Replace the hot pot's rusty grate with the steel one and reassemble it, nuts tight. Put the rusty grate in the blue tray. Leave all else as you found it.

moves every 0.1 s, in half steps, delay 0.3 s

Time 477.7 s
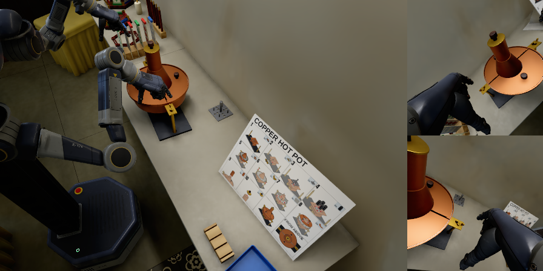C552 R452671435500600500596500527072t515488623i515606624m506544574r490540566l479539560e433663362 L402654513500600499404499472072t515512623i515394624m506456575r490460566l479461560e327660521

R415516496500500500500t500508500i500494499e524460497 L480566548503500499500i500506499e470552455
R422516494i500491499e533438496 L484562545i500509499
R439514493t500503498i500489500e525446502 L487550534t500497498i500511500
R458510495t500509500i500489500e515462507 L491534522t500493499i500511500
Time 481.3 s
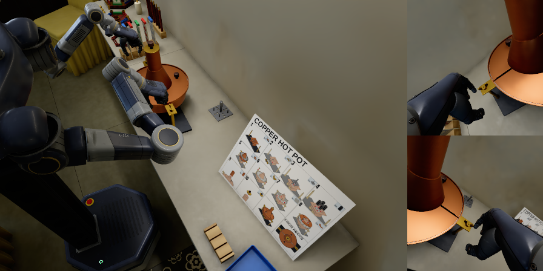C552 R454683440500600499591501541026t515518624i515575625m506543574r490540566l478539560e470650364 L416683526500600500409500459025t515481625i515425625m506456574r490460566l478461560e333675492

R502528501 L505526498
R498524499 L498524499
R493516501 L493514501
R488504503 L488504503
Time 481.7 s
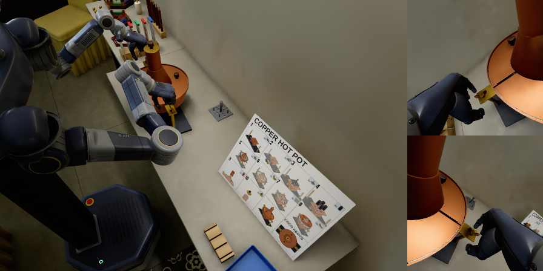C552 R459690445500600499591500541026t515518624i515575625m506543574r490540566l478539560e470652365 L423690528500600500409500459025t515481625i515425625m506456574r490460566l478461560e336677492

R484498501 L484498501
R484498497 L483498498
R483498494 L483498494
R481498493i501496500 L482498491i499504500
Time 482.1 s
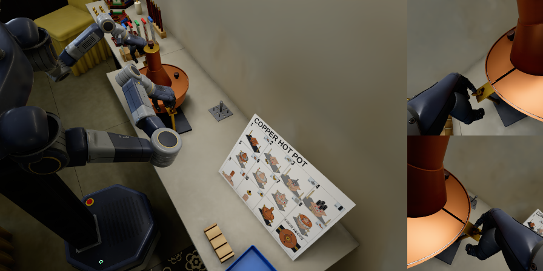C552 R458694446500600500591500541026t515518624i515575625m506543574r490540566l478539560e469654365 L422694528500600500409500459025t515481625i515425625m506456574r490460566l478461560e335678489

R481500489i501494500 L483498490
R483500485i501493500 L482498487i500507500
R486498482i501491499e503498493 L486498482i501508500
R491498482e504496491 L493498481
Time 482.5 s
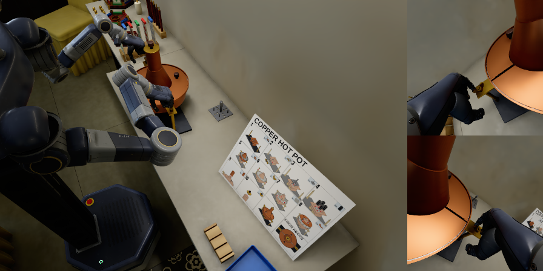C552 R456694446500600500591500541028t515518624i514580626m506543574r490540566l478539560e468655366 L419694528500600500409500459028t515481625i515420625m506456574r490460566l478461560e333679487

R496500485i500493499 L498498486i501507500
R500500491 Li501506499
hold
hold
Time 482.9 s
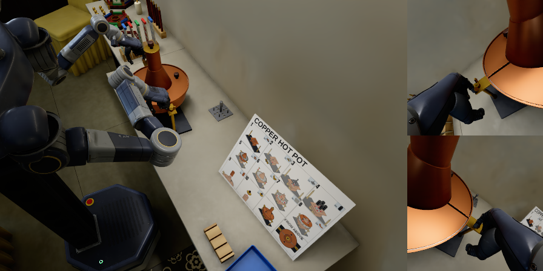C552 R453694443500600500591500541026t515518624i516575625m506543574r490540566l478539560e468655365 L416694526500600500409500459026t515481625i514424626m506457574r490460566l478461560e332680485

Ri499499500
R498498495i499500500 L499496493i501501500
R498498486 L499496484
R501498474i499500500 L501496476
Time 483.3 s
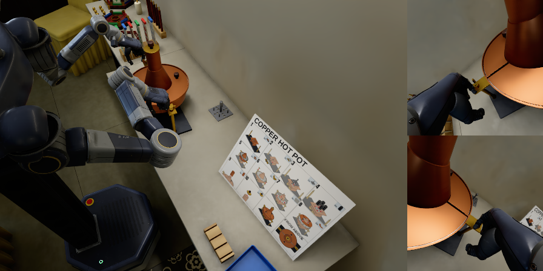C552 R453694443500600500591500541024t515518624i516572625m506543574r490540566l478539560e468655365 L416694525500600500409500458024t515481625i515428625m506457574r490460566l478461560e332681485

R513498469i499500500 L510498469i501500500e511510496
R526498470i499501500 L524498469e519508502
R536500486i499502500 L537498482i501499500
R541500507i499503500 L541500502
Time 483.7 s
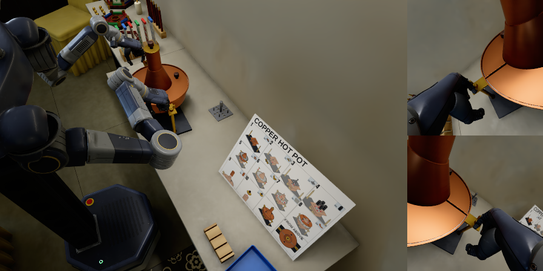C552 R453694441500600500591500542025t515518624i515573625m506543574r490540566l478539560e469655363 L416694523500600500409500458024t515481625i515427625m506457574r490460566l478461560e332681484

R533500525i499504500 L533500525i500496501
R518500537 L517500539
R496500540i499505500e496488536 L496498540i499495501
R476498535 L476498535i499496500
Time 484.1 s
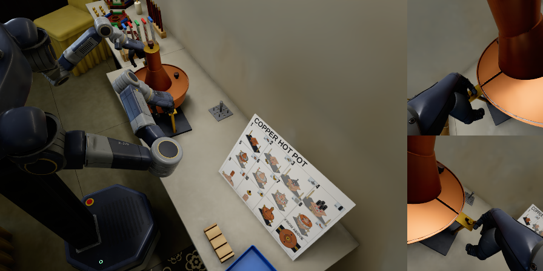C552 R459693438500600500591500541024t515518624i515572625m506543574r490540566l478539560e470655357 L423693520500600500409500459023t515481625i516429625m506457574r490460566l478461560e336681487

R464496520 L461498521
R456496503i501500500 L455498505i498498500
R459498485 L458496486i498501500
R466498470i502495500 L468496469i499504500e488518474
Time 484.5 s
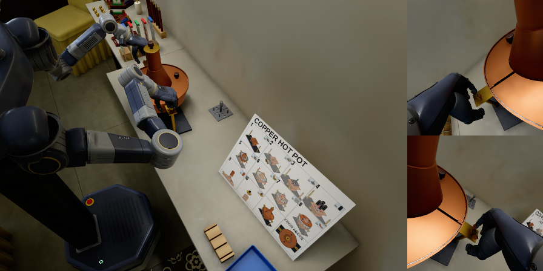C552 R460694446500600499591500541027t515518624i513577625m506543574r490540566l478539560e469653364 L424694528500600500409500459025t515481625i516424626m506456574r490460566l478461560e337678490

R485498457i501493500 L485498457i500506499e498518477
R505500453i501492500 L504498455i501507499e504512487
R523500462i500493500 L523496462i501507499e514504502
R536500475i500496500 L537498474i502505500
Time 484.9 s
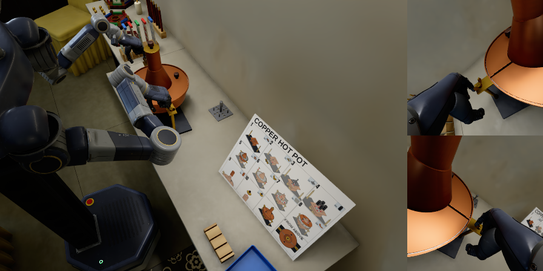C552 R453693444500600500591500541029t515518624i515582625m506543574r490540566l478539560e468655366 L416693527500600500409500459028t515481625i514419626m506456574r490460566l478461560e332680485

R542500496e509490482 L543500494
R540500515i499501500e505488498 L540500513
R527500531i498504500e500490518 L527500531
R512500539i498506501e496492531 L510500540i500496501
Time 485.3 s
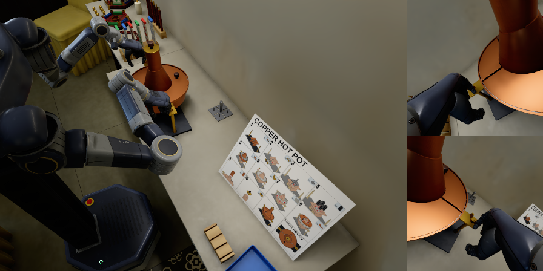C552 R456693437500600500591500542024t515518624i516571625m506543574r490540566l478539560e470656358 L419693520500600500409500458024t515481625i514427625m506457574r490460566l478461560e334682484

R491500538i499507501e493496539 L489500537i499495501
R471498533e490498540 L470498530i499494501
R459496516i500503500e491502529 L456496517i499495500
R454496498i501500500e491506518 L453496500
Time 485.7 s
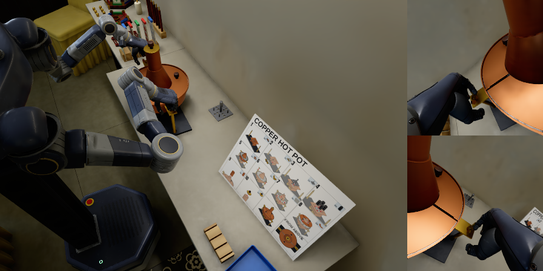C552 R462693442500600499591500541024t515519624i514571625m506543574r490540566l478539560e470653361 L425693525500600500409500459023t515481625i516430625m506457574r490460566l478461560e338679490

R459498478e498506499 L462498477i499502499
R472498462i502494499 L474498461i499505500
R493498454i501493499 L493498454i500506500
R512500457i500493499 L512496457i501507500
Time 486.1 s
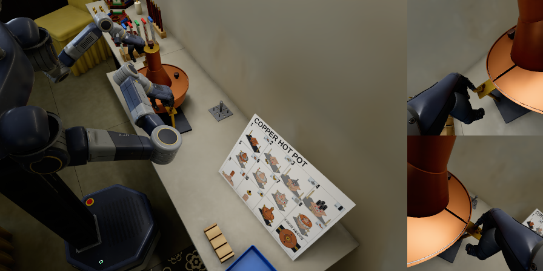C552 R455693446500600500591500541029t515519624i514581626m506543574r490540566l478539560e468654367 L418693529500600500409500459028t515481625i515420626m506456574r490460566l478461560e334679488

R530500470i500495500 L531498468i501506499
R541500484 L542500482i501504499
R542500505i499500500 L540500504
R534500521e504488506 L532500520
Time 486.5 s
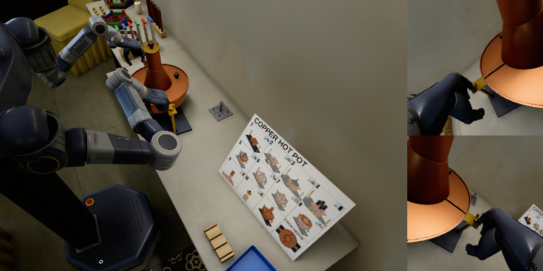C552 R453693439500600500591500542026t515518624i516575625m506543574r490540566l478539560e469655361 L416693521500600500409500458026t515481625i514424626m506457574r490460566l478461560e332682483

R516502526i498505500 L516500526i501497501
R500502522i499506501 L499500524i500495501
R495498515i499506501 L493498514i500495501
R495498506i500505501 Li499495501
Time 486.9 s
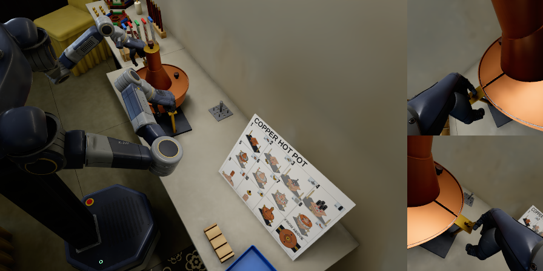C552 R460693439500600500591500541023t515518624i516569625m506543574r490540566l478539560e470654358 L424693521500600500409500459023t515481625i515430624m506457574r490460566l478461560e337680489

Ri500504500
Li498496501
Ri501501500 Li498496500
hold
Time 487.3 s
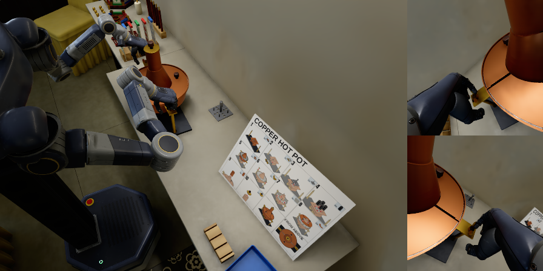C552 R461693442500600500591500541026t515519624i514575626m506543574r490540566l478539560e470653361 L424693524500600500409500459024t515481625i516427625m506456574r490460566l478461560e337679490

Ri501499500
hold
Ri501498500
hold
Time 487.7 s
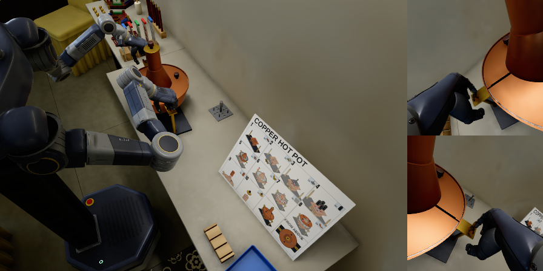C552 R461693442500600500591500541027t515518624i514577625m506543574r490540566l478539560e470653361 L424693524500600500409500459025t515481625i515425626m506456574r490460566l478461560e337679490

Ri501498500
Ri501498500
R497498505i501497500 L495498506
R495498515 L495498515
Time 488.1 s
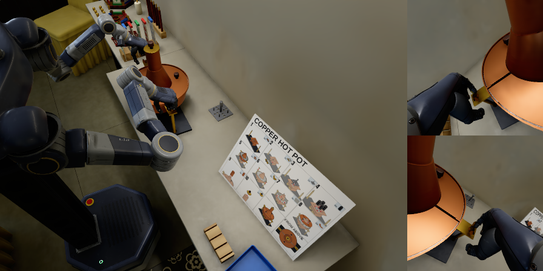C552 R461693442500600500591500541027t515518624i515577625m506543574r490540566l478539560e470653361 L424693525500600500409500459025t515481625i515424626m506456574r490460566l478461560e337679490

R485498522 L485498522i498498500e499500502
R471498524i501498500 L471500524i498499499e494502495
R461498512 L461500512i499501499
R456498490 L455498492i499503499
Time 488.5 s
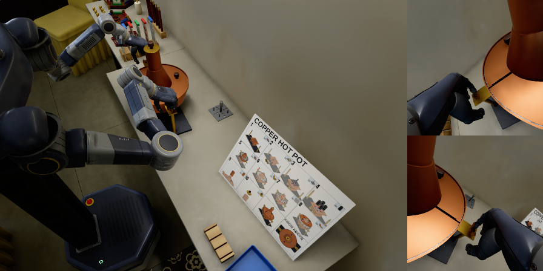C552 R461693444500600500591500541026t515518624i515575625m506543574r490540566l478539560e469653362 L424693526500600500409500459026t515481625i515424626m506456574r490460566l478461560e336678490

R464498469i501495499e502504492 L466496470i500505500
R481498456e509502473 L483496456i501506500
R507498454 L507496452i501506500
R528500460i499498500 L526498459i501506500
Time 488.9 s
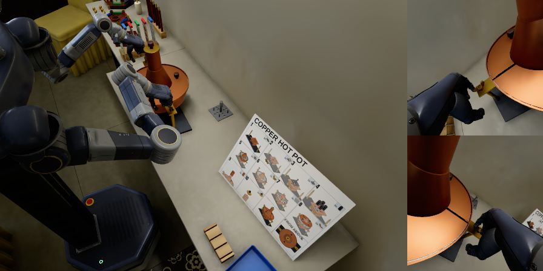C552 R454693446500600500591500541027t515518624i516577626m506543574r490540566l478539560e468654367 L417693528500600500409500459028t515481625i513420625m506456574r490460566l478461560e333680487

R539500479 L538500476i502505500
R544500497i498501500 L544500497
R539500516i498503500 L539500516
R526502533i498505501 L526500533i500497501e523486527
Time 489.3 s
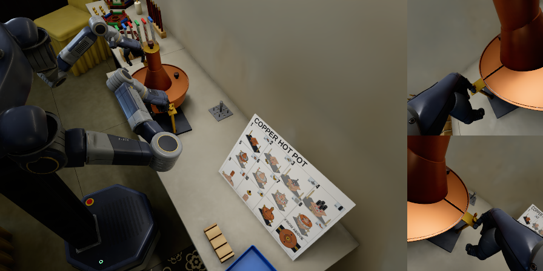C552 R454693438500600500591500542024t515518624i517572625m506543574r490540566l478539560e470655360 L417693520500600501409500458025t515481625i514426625m506457574r490460566l478461560e333682484

R504502542i499507501 L505500540i500495501e512490517
R485498541i499507501e493490543 L485498541i499494501e497492507
R466496528i500505500e493490539 L466498530i499494500
R455496511 L454498513
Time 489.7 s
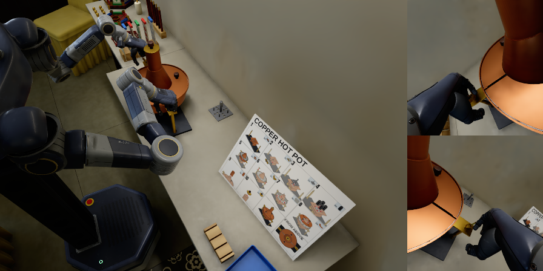C552 R462693441500600500591500541023t515519624i515570625m506543574r490540566l478539560e470654359 L425693523500600500409500459022t515481625i516431625m506457574r490460566l478461560e338679490

R454498489i501499500 L453496491
R461498470i502496500 L463496471
R482498458i501496500 L482498458i500502500
R505500453i500497500 L504498455i500502500
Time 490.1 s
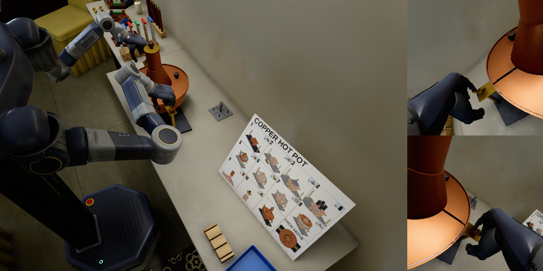C552 R457693447500600500591500541028t515519624i513581625m506543574r490540566l478539560e469652367 L420693529500600500409500459027t515481625i515421626m506456574r490460566l478461560e335679489

R523500462i500498500 L525498463
R537500478e511494463 L536498475
R539500497e509490478 L539498497
R537498516e504490495 L536500517
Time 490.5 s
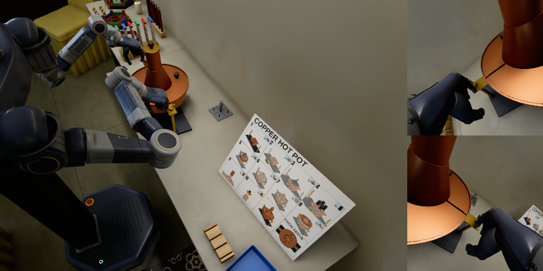C552 R452692440500600500591500541026t515518624i515576626m506543574r490540566l478539560e469655363 L415692522500600500409501459026t515481625i515424625m506456574r490460566l478461560e332682484

R523498531e500492518 L523498531
R503498539e495494533 L504498538
R489498532e492498534 L490498531
R481498517e495498524 L479498516
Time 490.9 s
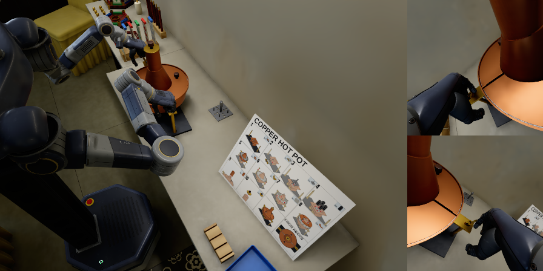C552 R461693439500600500591500541026t515518624i515575626m506543574r490540566l478539560e471653358 L424693521500600500409500459025t515481625i515425625m506456574r490460566l478461560e337680488

R479498503 L478498505
R484498497 L483496498
R502502496 L502498496
R522504495 L522504495
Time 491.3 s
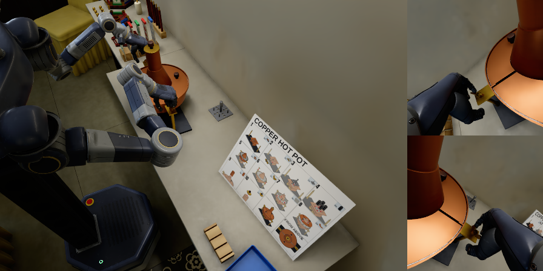C552 R460693446500600500591500541026t515518624i515575626m506543574r490540566l478539560e469652364 L423693528500600500409500459025t515481625i515425625m506456574r490460566l478461560e336678490

R529504494 L529504496
R522502495 L521502497e519500507
R513502495 L512500497
R504500495
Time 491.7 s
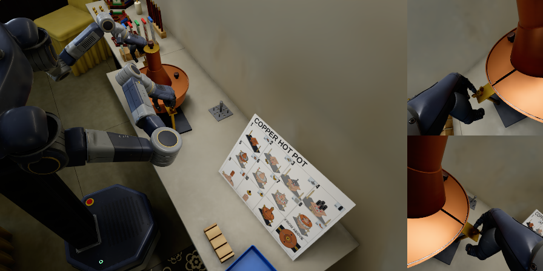C552 R460693446500600500591500541026t515518624i515576626m506543574r490540566l478539560e469653364 L423693528500600500409500459025t515481625i515425625m506456574r490460566l478461560e337678491

L499498497
hold
hold
hold
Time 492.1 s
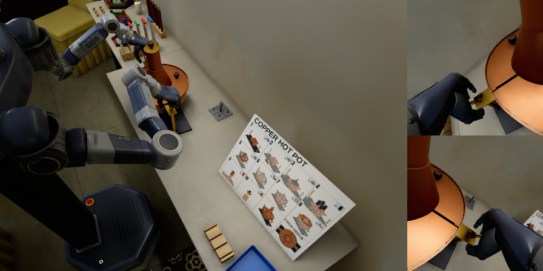C552 R464694445500600500591500541026t515518624i515576626m506543574r490540566l478539560e470653362 L427694528500600500409500459025t515481625i515425625m506456574r490460566l478461560e339678492

hold
L500496496
L498496495
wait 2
Rt500501500i500499500 Lt500499500i500501500
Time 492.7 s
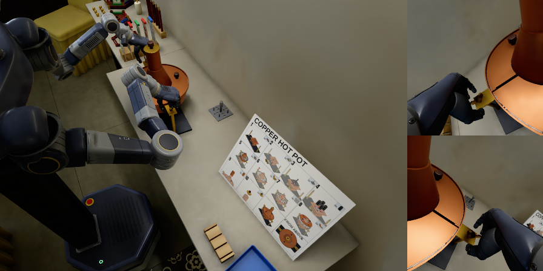C552 R464694445500600500591500541026t515518624i515576626m506543574r490540566l478539560e470653362 L427693528500600500409500459025t515481625i515425625m506456574r490460566l478461560e339678492

Rt500505500i500495500 Lt500495500i500505500
Ri500495500 Lt500494500
Rt500505500i500494500 Lt500495500i500505500
Rt500505500i500494500 Lt500495500i500505500
Rt500504500i500494500 Lt500495500i500505500
Rt500505500i500494500 Lt500495500i500505500
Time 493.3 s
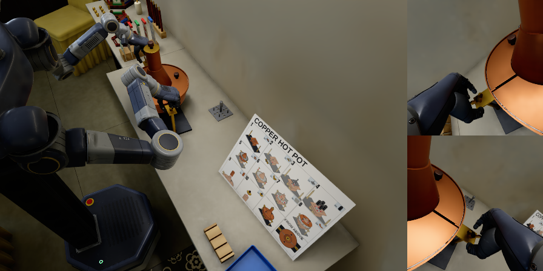C552 R464693445500600500591500541021t515522625i515572626m506543574r490540566l478539560e470653362 L427693527500600500409500459020t515477625i515428625m506457574r490460566l478461560e339678491

Rt500505500i500494500 Lt500495500i500505500
Rt500505500i500494500 Lt500495500i500505500
Rt500505500i500494500 Lt500495500i500506500
Rt500505500i500499500 Lt500495500i501506500
